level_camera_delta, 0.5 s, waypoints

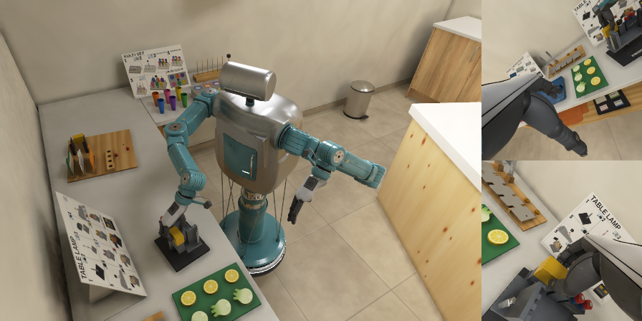R -216 961 689, 0 100 -1, -78 0 -63, 25, tips 15 25 124, 24 65 125, 7 66 125. L 228 827 701, 0 100 0, 65 0 76, 96, tips 15 12 123, 21 -106 124, 4 -106 125. Base. Camera 1129, 2 66 75, 100 -3 0

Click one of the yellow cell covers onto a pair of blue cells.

R503505500500500500485t501524493i498487496m499489496 L500500500 B500500500
